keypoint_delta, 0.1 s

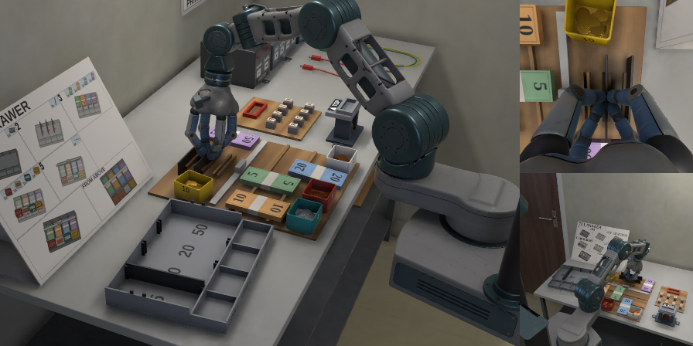R -78 866 1472, -9 97 -23, -40 17 90, 7, tips 0 -13 156, 13 0 156, 0 13 156, -13 0 156. Camera 909, 2 53 85, 100 -4 0

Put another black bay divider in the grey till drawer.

R500484500497502507503499493t500505497i492500496m500490495r510500495
